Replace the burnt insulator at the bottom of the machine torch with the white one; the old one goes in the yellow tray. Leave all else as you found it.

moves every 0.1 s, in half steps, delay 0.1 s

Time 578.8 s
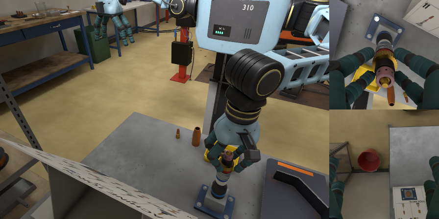C536 R454552427500600500588500452112t519434631i519566631m481566631r481434631e460510502 L536590318500600500400500491023t518520631i519480631m481479631r481520631e605537353

L502498501500342500500
L502498501500342500500
L502500501500342500500
L503500502500342500500
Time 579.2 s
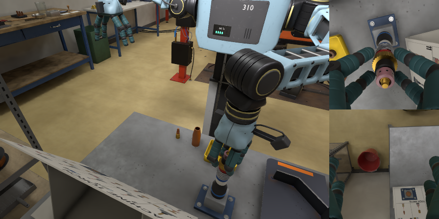C536 R454552427500600500588500452112t519434631i519566631m481566631r481434631e460510502 L536590318500600500452500412023t518520631i519480631m481479631r481520631e605538353

L504500501500342500500
L504498501500342500500
L504498501500342500500
L503498502500342500500
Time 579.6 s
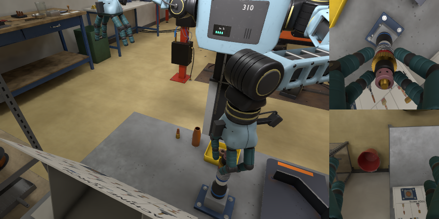C536 R454552427500600500588500452112t519434631i519566631m481566631r481434631e460510502 L536591318500600500527500404023t518520631i519480631m481479631r481520631e605538353

L503498502500342500500
L503500502500342500500
L503500502500356500500
L503500502500382500500
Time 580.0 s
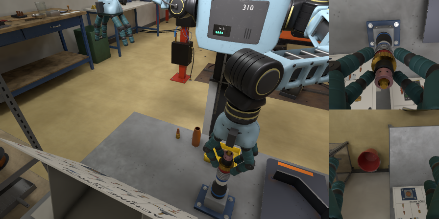C536 R454552427500600500588500452112t519434631i519566631m481566631r481434631e460510502 L536590318500600500591500459023t518520631i519480631m481479631r481520631e605539353

L502498501500420500500
L503498499502456501500
hold
L504498501499494502500
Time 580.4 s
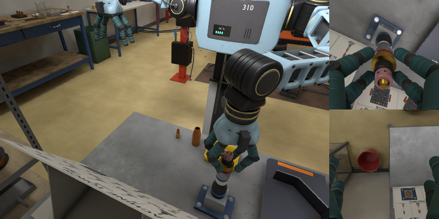C536 R454552427500600500588500452112t519434631i519566631m481566631r481434631e460510502 L536590318500600500600499502023t518520631i519480631m481479631r481520631e604540354

hold
hold
L503500502500500500500
Lt500496500i500505500m500505500r500496500
hold
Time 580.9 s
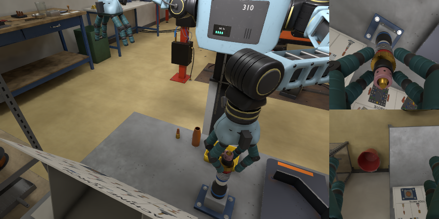C536 R454552427500600500588500452112t519434631i519566631m481566631r481434631e460510502 L536590318500600500600500504023t518520631i519480631m481480631r481520631e605540353

L502500501t500496500r500496500
L502500501500502500500t500496500i500505500m500505500r500496500
L502500501500506500500t500496500i500505500m500499500r500496500
L503498502500512500500t500501500i500505500m500499500r500496500
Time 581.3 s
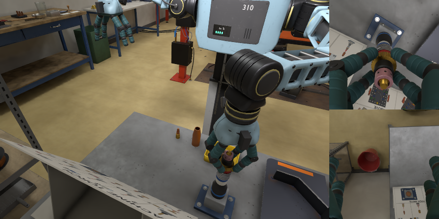C536 R454552427500600500588500452112t519434631i519566631m481566631r481434631e460510502 L536591318500600500600500503014t518515631i519485631m481484631r481516631e605540354

L504498501500524500500t500498499i500504498m500505498r500496498
L504500501500562500500t500494497i500510495m500514495r500490496
L503500499500604500500t500489496i500516492m500519493r500484493
L503498502500638500500i500517492r500484493
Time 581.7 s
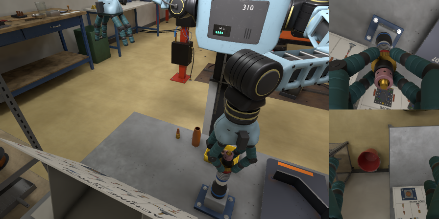C536 R454552427500600500588500452112t519434631i519566631m481566631r481434631e460510502 L536591318500600500600500490010t518514630i519487631m481485631r481514631e604540354

L504498501502652501500t500490496i500517492m500516493r500483492
L504498501502658501500i500517492r500482492
L504498501500660500500m500517492r500483492
L503498502499660502500
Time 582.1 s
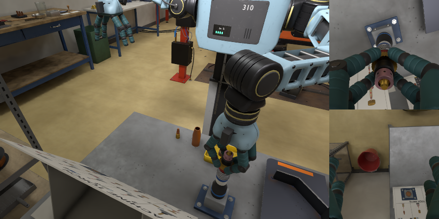C536 R454552427500600500588500452112t519434631i519566631m481566631r481434631e460510502 L536591318500600501554500416006t519511629i519489630m481487630r481513630e605539353

L503498502499660502500
L503498502500660500500
L502498501500660500500
L502498501500660500500
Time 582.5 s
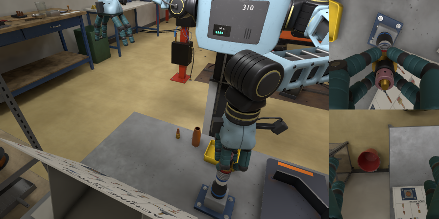C536 R454552427500600500588500452112t519434631i519566631m481566631r481434631e460510502 L536591318500600500480500402005t519511629i519489630m481487630r481513630e605538353

L502498501499658502500
L502498501499658502500
L503498502499660502500
L503498502500660500500
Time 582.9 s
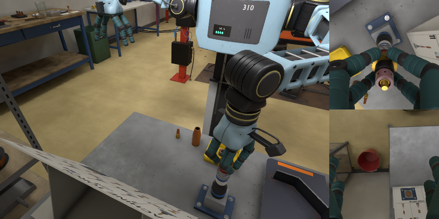C536 R454552427500600500588500452112t519434631i519566631m481566631r481434631e460510502 L536591318500600500412500453005t520510629i519489630m481487630r481513630e605537353

L502498504500660500500
L502498504500660500500
L502498504500660500500
L502498504499660502500
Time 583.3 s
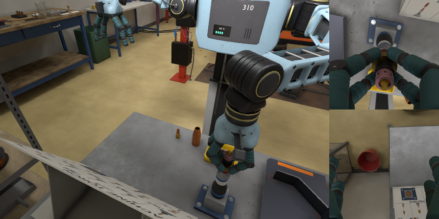C536 R454552427500600500588500452112t519434631i519566631m481566631r481434631e460510502 L536591318500600500413500549005t520510629i519489630m481487630r481513630e605537353

L502498504499658502500
L504498505500658500500
L504498505500660500500
L505498503500660500500
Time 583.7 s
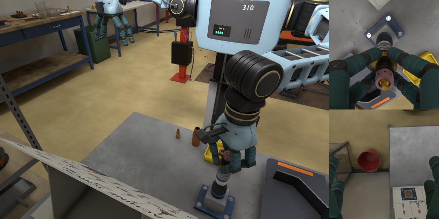C536 R454552427500600500588500452112t519434631i519566631m481566631r481434631e460510502 L536591318500600500471500596005t520510629i519489630m481487630r481513630e605536353

L505498503502656501500
L505498503502632501500
L505498503500602500500
L505498503500562500500
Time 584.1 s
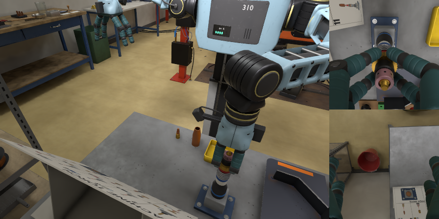C536 R454552427501600500588500452112t519434631i519566631m481566631r481434631e460510502 L536591318500600500553500585005t520510629i519489630m481487630r481513630e605536353

hold
hold
hold
hold
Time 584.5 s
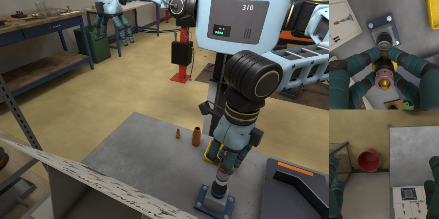C536 R454552427500600500588500452112t519434631i519566631m481566631r481434631e460510502 L536591318500600500574500567005t520510629i519489630m481487630r481513630e605536353

hold
L505498503500496500500t499495498i500513494m500514494r500486494
L505498503500492500500t499504500i500501498m500502498r500497498
L505498503500482500500t499514502i500488501m500489501r500510501
L506498502500466500500t499517502i500483501m500485501r500515501
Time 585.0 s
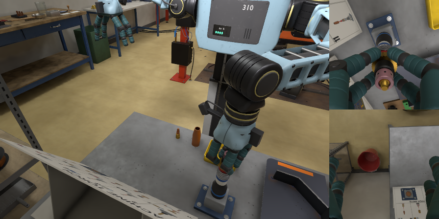C536 R454552427500600500588500452112t519434631i519566631m481566631r481434631e460510502 L536591318500600500572500569012t519515630i519486630m481485630r481515630e605536353

L504498501500430500500t499517502i500482501m500484501r500516501
L504500501500392500500t500508500i500489500m500490500r500510500
L502500501500364500500t500502500i500496500m500496500r500504500
L502500501500352500500
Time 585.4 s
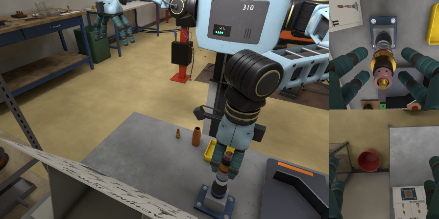C536 R454552427500600500588500452112t519434631i519566631m481566631r481434631e460510502 L536591318500600500540500592042t518530631i519471631m481471631r481529631e605536353

L503498502500346500500m500501500
L503498502500346500500
L505498503500344500500
L505500503500346500500
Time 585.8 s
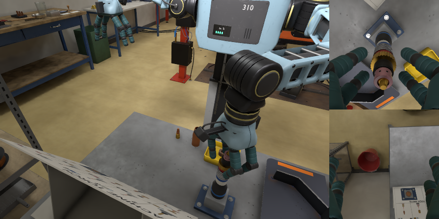C536 R454552427500600500588500452112t519434631i519566631m481566631r481434631e460510502 L536591318500600501458500591041t518529631i519471631m481471631r481529631e605536353

L505500506498346499500
L503500507498346499500
L502498508500344500500
L498498506500344500500
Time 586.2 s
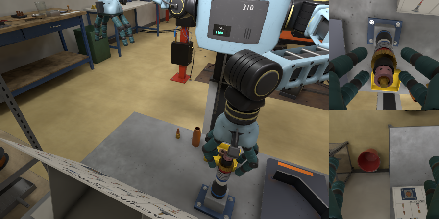C536 R454552427500600500588500452112t519434631i519566631m481566631r481434631e460510502 L536591319500600500404500527041t518529631i519471631m481471631r481529631e605537353

L497500505500344500500
L495500504500346500500
L492500502500346500500
L491500499500346500500
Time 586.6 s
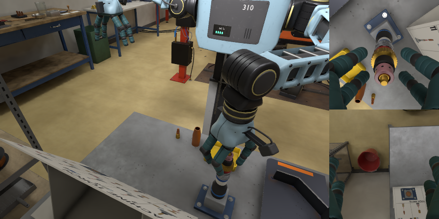C536 R454552427500600500588500452112t519434631i519566631m481566631r481434631e460510502 L535591319500600500423500436041t518529631i519471631m481471631r481529631e604537353

L493500495500346500500
L494500491500344500500
L498500489500344500500
L500500486500344500500
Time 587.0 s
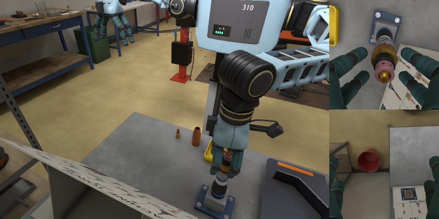C536 R454552427500600500588500452112t519434631i519566631m481566631r481434631e460510502 L534591318500600500499500400041t518529631i519471631m481471631r481529631e602538354

L503500485500346500500e485508507
L507498483500346500500e484512506
L513500485500346500500e493508503
L516500487500350500500e496506499
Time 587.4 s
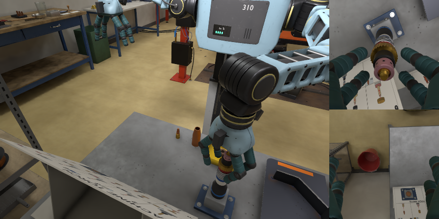C536 R454552427500600500588500452112t519434631i519566631m481566631r481434631e460510502 L534591315500600500575500434041t518529631i519471631m481471631r481529631e600539355

L517500490500372500500
L516500491500400500500
L511498495500438500500
hold
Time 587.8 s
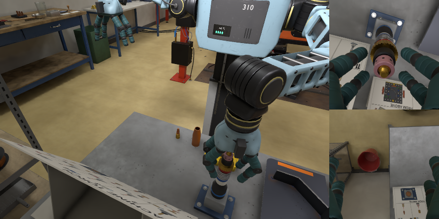C536 R454552427500600500588500452112t519434631i519566631m481566631r481434631e460509502 L536592314500600500599500489041t518529631i519471631m481471631r481529631e601540355

L504498501
hold
hold
hold
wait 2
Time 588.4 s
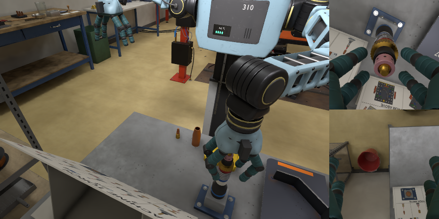C536 R454552427500600500588500452112t519434631i519566631m481566631r481434631e460509502 L536591313500600500600500494041t518529631i519471631m481471631r481529631e601540355

L504500501
L504502501
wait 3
Lt500494500i500506500m500506500r500494500
Lt500498500i500502500m500503500r500498500
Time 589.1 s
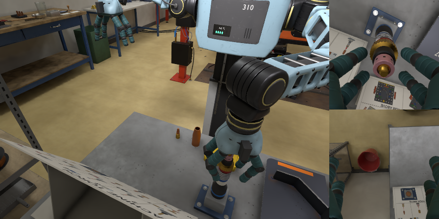C536 R454552427500600500588500452112t519434631i519566631m481566631r481434631e460509502 L536592313500600500600500494039t518528631i519472631m481472631r481528631e601540355

Lt500493499i500511498m500511498r500489498
Lt500495500i500505500m500505500r500495500
Lm500505500
L503498502t500501500i500498500m500503501r500497501
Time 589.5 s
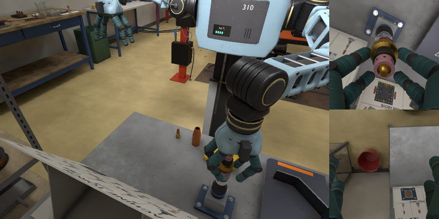C536 R454552427500600500588500452112t519434631i519566631m481566631r481434631e460509502 L536592313500600500600500494030t518523631i519476631m481480630r481521630e601540355

Lt500496499i500507499m500505499r500495499
Lt500489496i500517494m500514494r500485494
Lt500483494i500527490m500522490r500478490
Lt500483494r500481491
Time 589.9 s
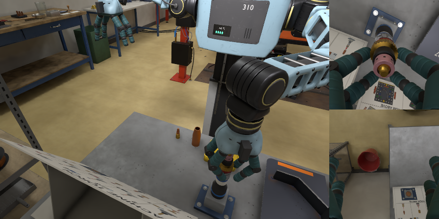C536 R454552427500600500588500452112t519434631i519566631m481566631r481434631e460509502 L536592313500600500600500494028t518522631i519478631m481492627r481509627e601540355

L502498501500502500500t500482493i500527489m500513494r500487494
L501498503500516500500t500482494r500490496
L496496502500536500500
L491496506500576500500
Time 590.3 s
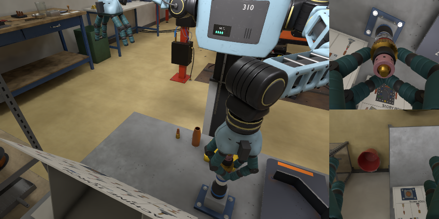C536 R454552427500600500588500452112t519434631i519566631m481566631r481434631e460510502 L536592313500600500599500490027t518521630i519478631m481495626r481506626e601540355

L486498510500612500500
L483498515500640500500
L485498519500652500500
L488498524499656502500
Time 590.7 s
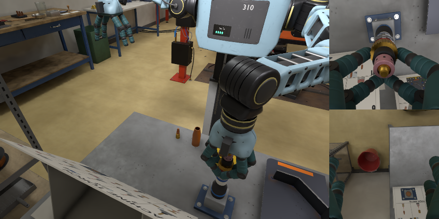C536 R454552427500600500588500452112t519434631i519566631m481566631r481434631e460510502 L533592315501600500569500427027t519521631i519478631m481494626r481506626e598539356

L493498524499656502500
L499498526500656500500
L503498527500658500500
L509498526500658500500
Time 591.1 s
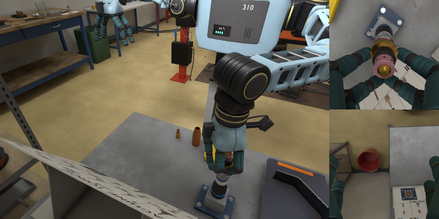C536 R454552427500600500588500452112t519434631i519566631m481566631r481434631e460510502 L532592319500600500489500401027t519521631i519478631m481494626r481506626e600539355

L515498525500658500500
L520498521500656500500
L522498518500656500500
L525498513501656498500
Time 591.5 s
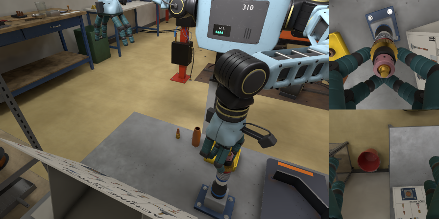C536 R454552427501600500588500452112t519434631i519566631m481566631r481434631e460510502 L534592322500600500417500445027t519521631i519478631m481494626r481506626e604538354

L529498508500658500500
L528498502500658500500
L528498498500658500500
L526498491500658500500
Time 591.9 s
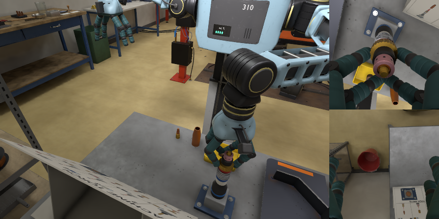C536 R454552427501600500588500452112t519434631i519566631m481566631r481434631e460509502 L537592323500600500402500518027t519521631i519478631m481494626r481506626e608538353

L524498487500658500500
L520498482500658500500
L516498480500652500500
L511498481500630500500
